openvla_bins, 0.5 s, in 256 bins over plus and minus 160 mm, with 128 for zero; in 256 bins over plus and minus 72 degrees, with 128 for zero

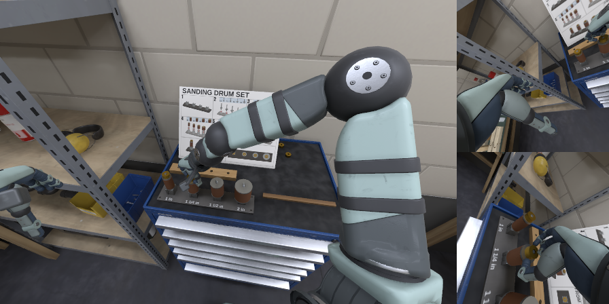R -120 89 559, 1 73 68, -73 -46 50, 20, tips 14 17 91, 14 62 91, 6 37 60, -8 34 52. L -318 94 302, 0 72 69, 39 64 -66, 81, tips 13 10 103, 18 -89 104, 3 -89 105, -11 -90 102. Base. Camera 548, 0 -73 -68

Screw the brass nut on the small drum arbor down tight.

127 128 128 127 55 61 63 128 128 128 128 128 128 128 128 128 128 128 128 129 128 128 128 128 128 255 128 128 128 128 128 128 128 128 128 128 128 128 128 128 128
